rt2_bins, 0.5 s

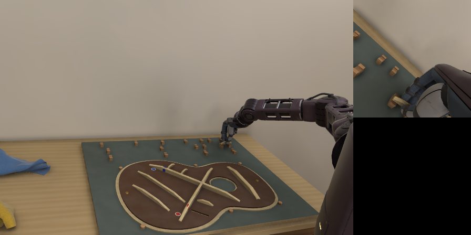R 444 -614 41, 3 -4 -100, 69 -72 5, 3, tips 13 29 104, 20 45 105, 6 46 105, -8 34 53, -17 33 48. Base. Camera 206 566 558, 34 -87 -35, -91 -40 13

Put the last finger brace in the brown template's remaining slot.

0 137 143 143 127 128 166 254 128 128 128 128 128 128 128 128 128 128 128 128 128 128 128 128 128 128
